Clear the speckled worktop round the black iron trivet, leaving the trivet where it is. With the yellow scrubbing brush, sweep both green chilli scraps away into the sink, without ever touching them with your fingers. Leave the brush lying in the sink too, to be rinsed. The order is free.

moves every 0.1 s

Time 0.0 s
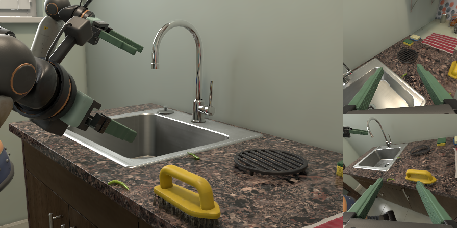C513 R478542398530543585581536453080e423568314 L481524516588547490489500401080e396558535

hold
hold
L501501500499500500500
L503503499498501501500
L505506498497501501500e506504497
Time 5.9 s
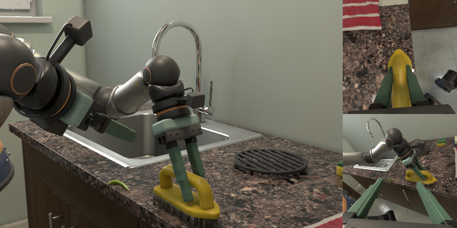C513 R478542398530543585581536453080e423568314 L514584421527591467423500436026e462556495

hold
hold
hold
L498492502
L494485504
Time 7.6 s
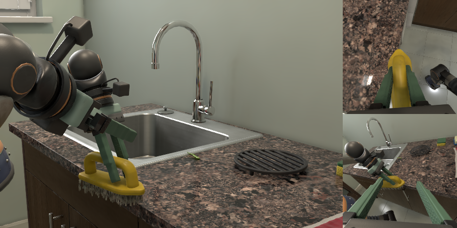C513 R478542398530543585581536453080e423568314 L478583440532591475444497418025e446557518

L500508500
hold
hold
L503502506
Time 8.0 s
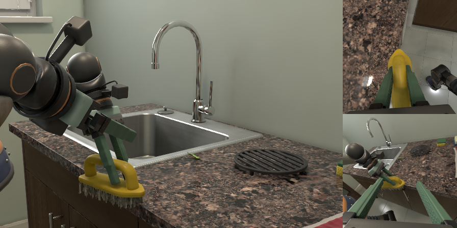C513 R478542398530543585581536453080e423568314 L479584440534591474443498418025e445557519

L507501512501502502500
L510501516501505501500
L511501518500509500500
L512501520500513500500
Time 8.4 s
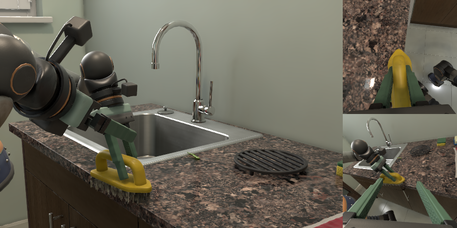C513 R478542398530543585581536453080e423568314 L483584447530591471435497424025e441553526

L513501522500516500500
L517502523500517500500
L521502524500514500500
L526502524
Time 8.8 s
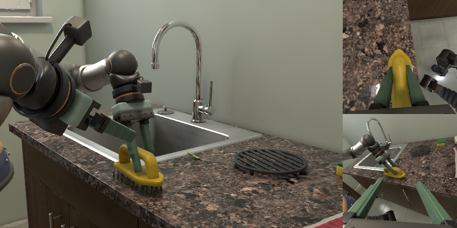C513 R478542398530543585581536453080e423568314 L490583457523591465420497440025e435546533

L529502524
L531502523500496500500
L530502522500491500500
L527502519501486500500
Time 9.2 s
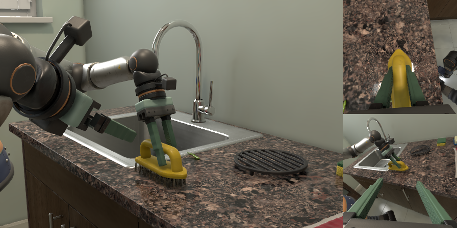C513 R478542398530543585581536453080e423568314 L503583467526590466425497434025e435544533

L524502518501482500500
L521502517500480500500
L519502517500480501500
L517502517500481501500
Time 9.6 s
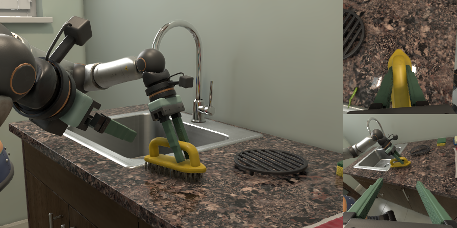C513 R478542398530543585581536453080e423568314 L511583474535590475447497415025e437545533

L515502517500480501500
L513502517501480501500
L512503517501481501500
L509503515500483501500
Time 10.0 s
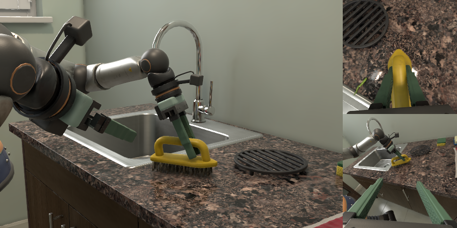C513 R478542398530543585581536453080e423568314 L516583481540590485471497404025e437545532

L506503512500487501500
L504503507500492501500
hold
hold
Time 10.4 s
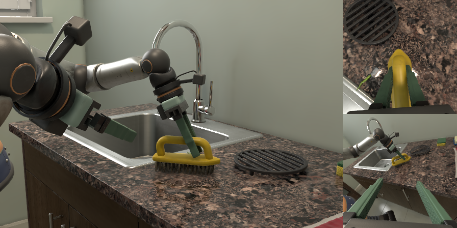C513 R478542398530543585581536453080e423568314 L518583484542590489480497402025e438545532

hold
hold
L500503501
L501503505501495501500
L502502510501490501500
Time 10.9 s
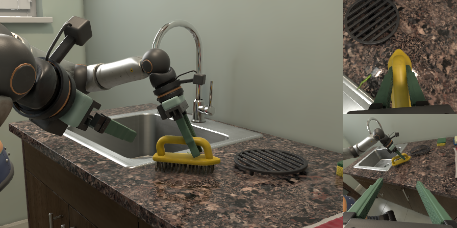C513 R478542398530543585581536453080e423568314 L518583485542590490483497402025e438545532

L503502513500486501500
L504502516500483501500
L504502518500482501500
L504502518500482501500
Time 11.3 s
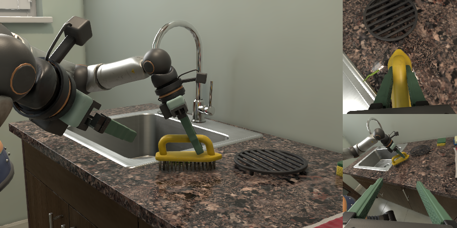C513 R478542398530543585581536453080e423568314 L520583491543590500505498400025e438545532

L503502517500482501500
L501502517500482501500
L500502516500482501500
L499502516499482501500
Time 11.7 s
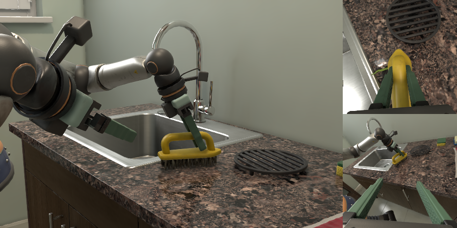C513 R478542398530543585581536453080e423568314 L520583498542590511530497405025e439546531

L498502516499482501500
L497502516500482501500
L496502514500486502500
L493503515501491502500
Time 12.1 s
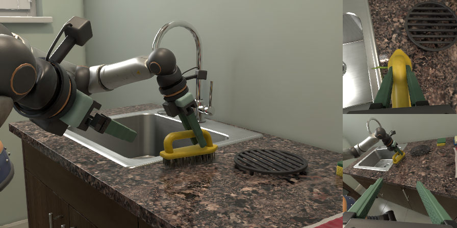C513 R478542397530543585581536453080e423568314 L520583504539590519552496415025e439546530

L491503515501495502500
L490504514502497503500
L492505511
hold
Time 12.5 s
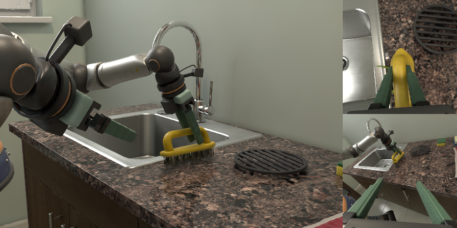C513 R478542397530543585581536453080e423568314 L518582507538591519557494418026e437545532

hold
hold
L497504504
L498502502
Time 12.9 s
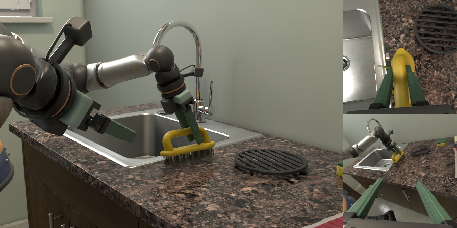C513 R478542397530543585581536453080e423568314 L518582508537591520557494418026e437545532

L499500502
L499499502
hold
L499499502
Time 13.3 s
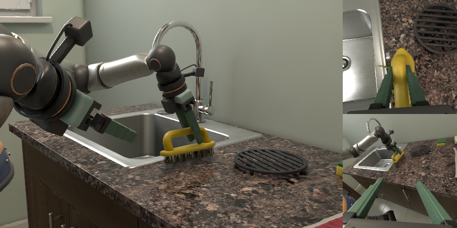C513 R478542398530543585581536453080e423568314 L518582507536591521557496418026e438545532

hold
hold
hold
L499498502503501502500
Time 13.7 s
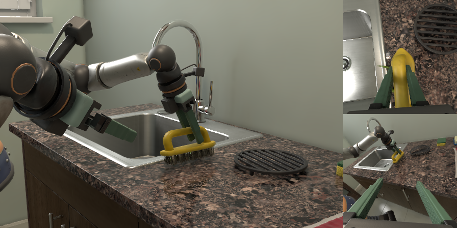C513 R478542398530543585581536453080e423568314 L518582507536591521557496418026e438545532

L499496501504501504500
L499496501505501505500
L499496501506501505500
L499496503507501504500
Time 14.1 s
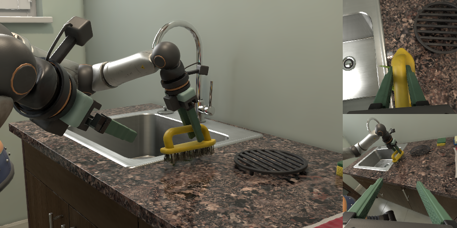C513 R478542398530543585581536453080e423568314 L518580507531592525557503418026e442545529

L498497503508501504500
L496498505507500505500
L497499503505500503500e505496498
L497499504503500502500
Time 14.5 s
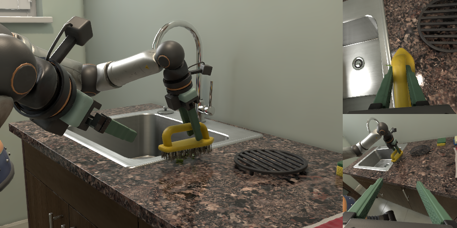C513 R478542398530543585581536453080e423568314 L517579509526591533556514418026e445544527

L495500506e495493507
L494502507e492493509
L494501507
L497500503
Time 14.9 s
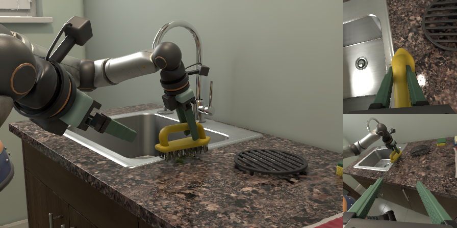C513 R478542398530543585581536453080e423568314 L514580512525590534556515418026e443542530

L502498498
L508497489
L513498482
L515501480e518501485
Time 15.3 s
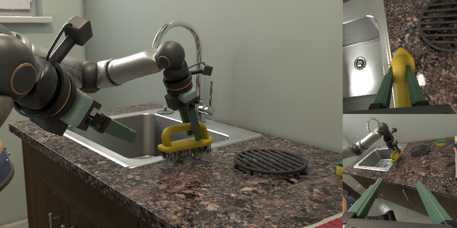C513 R478542398530543585581536453080e423568314 L517579508525591534556515418026e447543527

L514504481e515497488
L509503488
hold
hold
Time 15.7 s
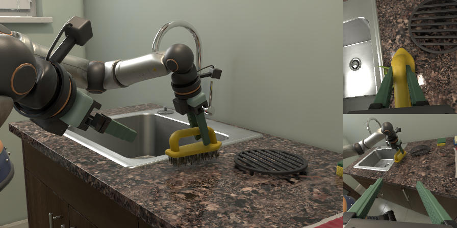C513 R478542398530543585581536453080e423568314 L521580503525590534556515418026e451542523

hold
hold
L500504500500500501500
L500509500
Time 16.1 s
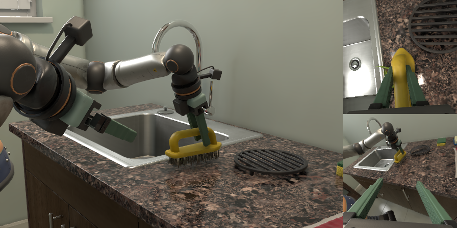C513 R478542398530543585581536453080e423568314 L521582503524591534556516418026e451542523

L498508501501500501500
L496504504
L495502506
L495502506
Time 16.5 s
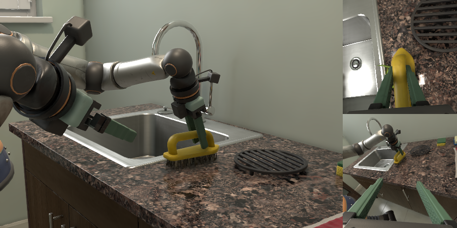C513 R478542398530543585581536453080e423568314 L520583504524591535556517418026e450543524

L496502505
L497502505
L498502504
hold
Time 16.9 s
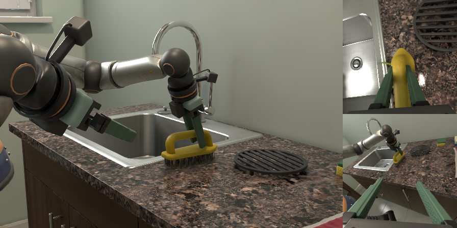C513 R478542398530543585581536453080e423568314 L519583506524591535556516418026e448542525

hold
L498501502501500501500
L498500503
L498498503
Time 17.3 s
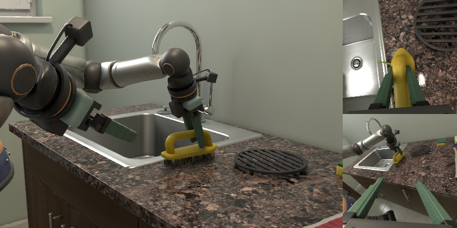C513 R478542398530543585581536453080e423568314 L519583506524591535556516418026e448542526

L498495503
L498493504
L498494504
L498494503
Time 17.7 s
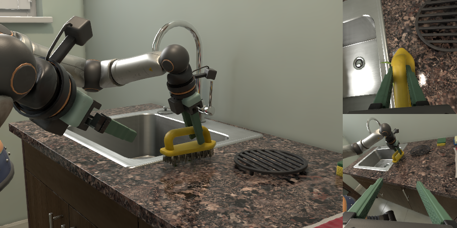C513 R478542398530543585581536453080e423568314 L518581507524591535555517419026e448541526

L498495502
L499496502
hold
hold
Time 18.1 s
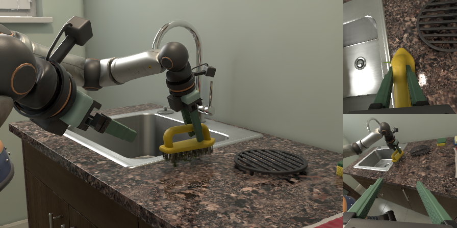C513 R478542398530543585581536453080e423568314 L518579508524591535555517419026e447541527

hold
L498501502
L496501504
L494501507
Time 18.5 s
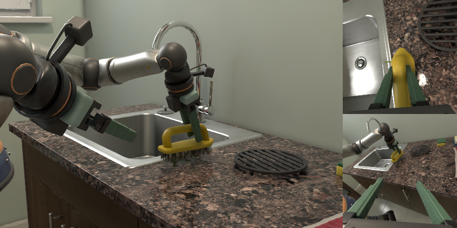C513 R478542398530543585581536453080e423568314 L516580509524590535555517418026e446540528

L494501508
L493501509500500501500
L493500509
L493499510
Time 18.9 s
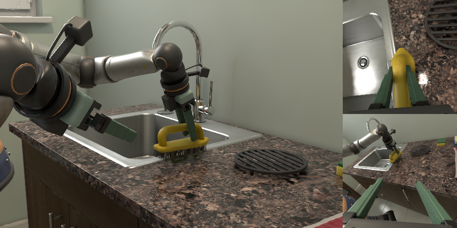C513 R478542398530543585581536453080e423568314 L513580513523591535555518418026e443539531

L493498509
L496493506
L502489500
L513489489
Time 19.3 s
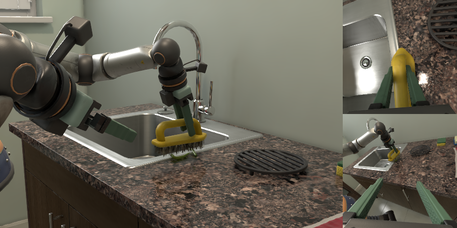C513 R478542398530543585581536453080e423568314 L513577514523591535555518419026e441538532

L522494479
L526504475
L525511477
L515510485
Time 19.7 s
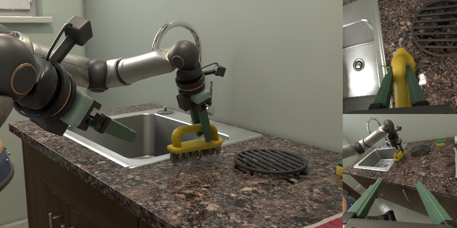C513 R478542398530543585581536453080e423568314 L523579504522591535555518419026e452541522

hold
hold
hold
L501505503500500499500
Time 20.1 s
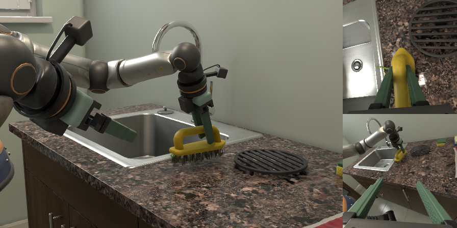C513 R478542398530543585581536453080e423568314 L524580504523591535555518419026e453541521

L502510507499500499500
L498509511
L494504513
L492501512
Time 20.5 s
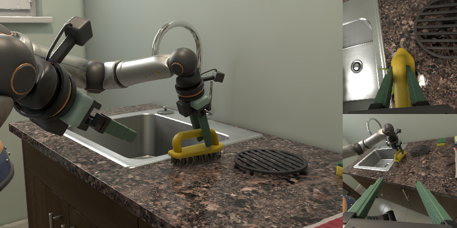C513 R478542398530543585581536453080e423568314 L523583509524591535555517418026e450542524

L493500511
L493501510500500500500
L493501509
L495501506
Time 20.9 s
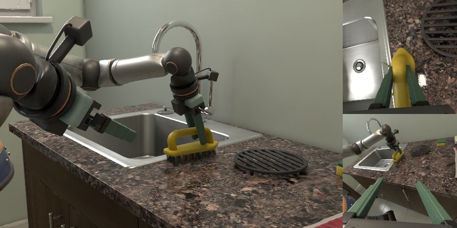C513 R478542398530543585581536453080e423568314 L520583513524591535555516418026e446541528

hold
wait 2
L499501502
L498501503
hold
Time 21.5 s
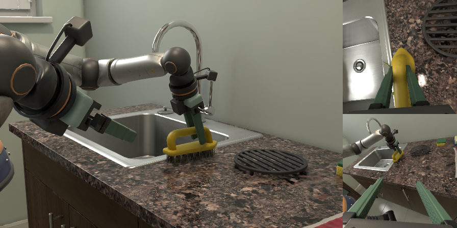C513 R478542398530543585581536453080e423568314 L519583513524591534556516419026e445541529

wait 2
L498499502
L498497502
L498496502
L498495503
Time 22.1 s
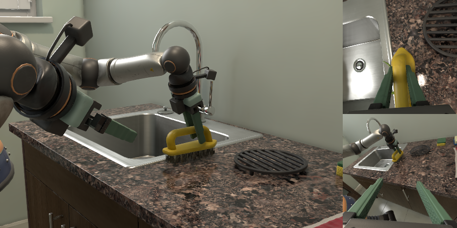C513 R478542398530543585581536453080e423568314 L519582513524591534556515419026e445540529

L497496506
L495497510
L492499516
L489501522
